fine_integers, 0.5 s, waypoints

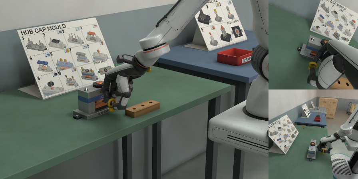R 495 316 46, 9 20 -98, 97 -24 4, 5, tips 24 47 155, 26 82 157, 9 64 89, -14 61 80, -31 60 72. Base. Camera -550 1365 608, 63 -71 -32, -75 -67 -1
49477,31626,4590,-23783,-18714,-3000,475,2385,4719,15528,2568,8246,15700,894,6403,8863,-1422,6114,7965,-3136,5962,7220,0,0,0

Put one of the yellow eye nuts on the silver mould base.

51777,29074,11040,-22507,-19799,-2778,0,2541,5333,15250,2678,7648,15412,896,6413,8865,-1440,6153,7941,-3082,5960,7216,-11,-5,1
